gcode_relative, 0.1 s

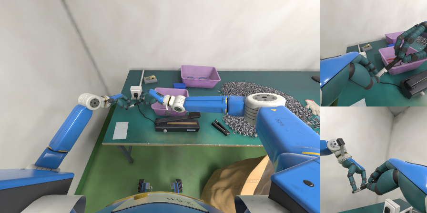R 570 109 301, 2 83 -56, 57 45 68, 3, tips 16 38 124, 22 53 124, 3 58 125. L 571 195 252, 0 -57 -82, -100 0 1, 6, tips 16 -38 123, 22 -58 124, 5 -59 123. Base. Head 0 49. Camera 132 1 754, 66 0 -75, 0 -100 0

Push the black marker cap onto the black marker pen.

T1 G91 G1 X0.0 Y0.0 Z0.0 A0.0 B0.0 C0.0 S0.0
T1 M100 (thumb) -1.3 -7.0 2.7
T1 M100 (index) 0.1 3.6 1.2
T1 M100 (middle) -0.6 1.8 0.9
T2 G91 G1 X0.4 Y0.1 Z0.1 A0.0 B-0.4 C0.1 S0.0
